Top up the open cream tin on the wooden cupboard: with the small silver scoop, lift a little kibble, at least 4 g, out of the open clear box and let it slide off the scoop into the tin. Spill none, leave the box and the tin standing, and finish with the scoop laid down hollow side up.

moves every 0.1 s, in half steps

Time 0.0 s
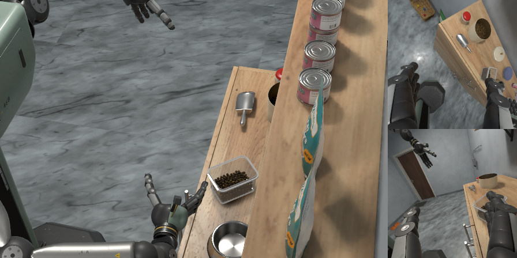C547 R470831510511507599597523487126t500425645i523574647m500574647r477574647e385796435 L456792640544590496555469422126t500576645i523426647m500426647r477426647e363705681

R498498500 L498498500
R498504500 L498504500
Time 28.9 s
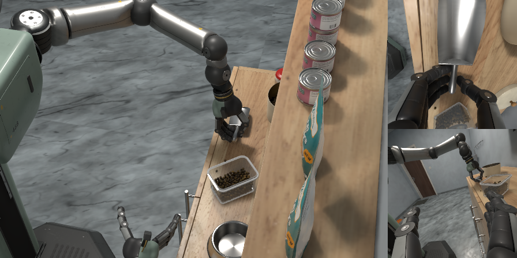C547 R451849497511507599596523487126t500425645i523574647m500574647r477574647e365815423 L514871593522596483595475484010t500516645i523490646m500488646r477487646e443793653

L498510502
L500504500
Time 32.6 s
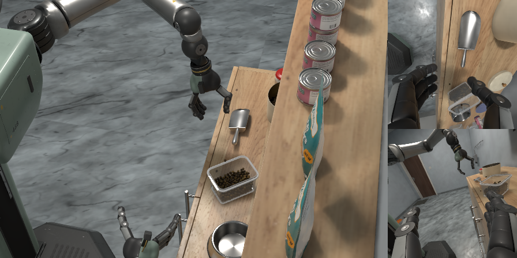C547 R451849497511507599596523487126t500425645i523574647m500574647r477574647e365815423 L497847596523596483595475484059t500539645i523462646m500462646r477462646e435773665

hold
hold
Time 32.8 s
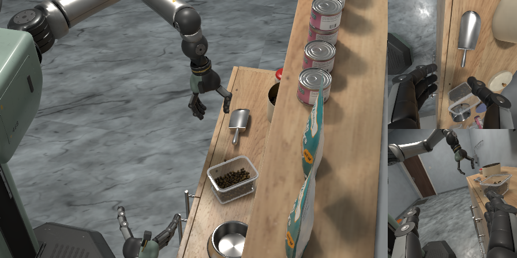C547 R451849497511507599596523487126t500425645i523574647m500574647r477574647e365815423 L497847596523596483595475484059t500539645i523462646m500462646r477462646e435773665

hold
hold
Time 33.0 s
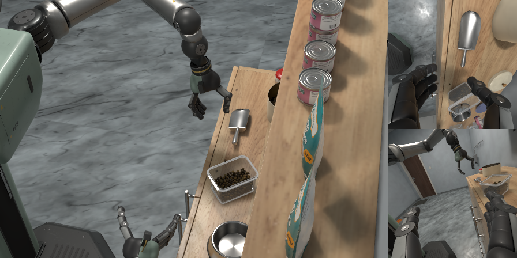C547 R451849497511507599596523487126t500425645i523574647m500574647r477574647e365815423 L497847596523596483595475484059t500539645i523462646m500462646r477462646e435773665

hold
hold
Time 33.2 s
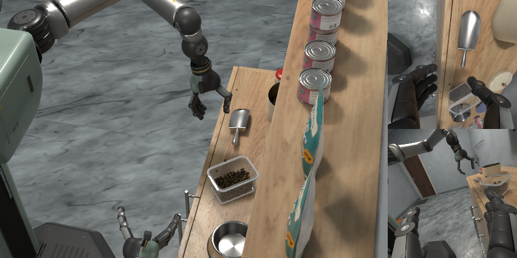C547 R451849497511507599596523487126t500425645i523574647m500574647r477574647e365815423 L497847596523596483595475484059t500539645i523462646m500462646r477462646e435773665

done
